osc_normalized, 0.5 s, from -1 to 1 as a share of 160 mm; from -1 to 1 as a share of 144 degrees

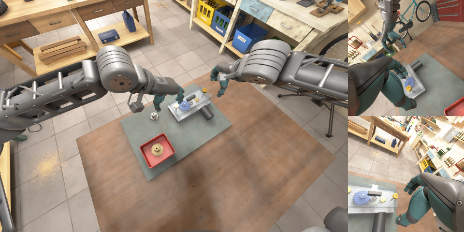R 519 -225 216, 0 0 -100, 100 -4 0, 67, tips 15 5 124, 23 88 125, 7 88 125, -10 40 66. L 458 -21 218, 0 -1 -100, -35 94 -1, 67, tips 15 -6 125, 24 -88 125, 6 -88 125, -10 -40 66. Base. Head -8 64. Camera 221 -8 597, 44 -6 -90, -13 -99 0

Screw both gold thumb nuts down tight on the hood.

[-0.007, 0.001, 0.009, 0.000, -0.001, 0.014, -0.41, 0.000, 0.000, 0.000, 0.000, 0.000, 0.000, 0.000, 0.000, 0.000, 0.000, 0.000, 0.000, -0.009, 0.002, 0.012, -0.001, -0.002, 0.012, -0.40, 0.000, 0.000, 0.000, 0.000, 0.000, 0.000, 0.000, 0.000, 0.000, 0.000, 0.000, 0.000, 0.000, 0.000, 0.000, 0.000, 0.000]
